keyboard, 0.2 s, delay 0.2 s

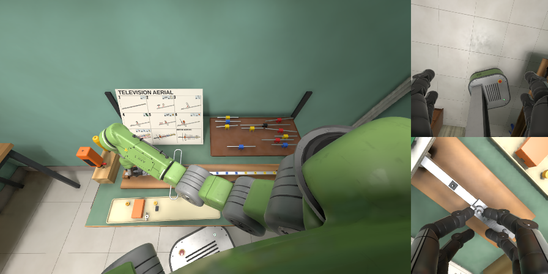R -295 688 304, 0 100 0, -73 0 -69, 11, tips 20 -14 145, 18 14 145, -18 16 146, -18 -16 147. L -483 630 -311, 0 100 0, -15 0 99, 126, tips 18 74 147, 18 -74 147, -18 -74 147, -18 74 147. Base. Head -25 55. Camera 764, 0 82 57, 100 0 0

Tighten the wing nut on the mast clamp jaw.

R> r3 q1 z3 thumb -1 -2 1 index 0 2 1
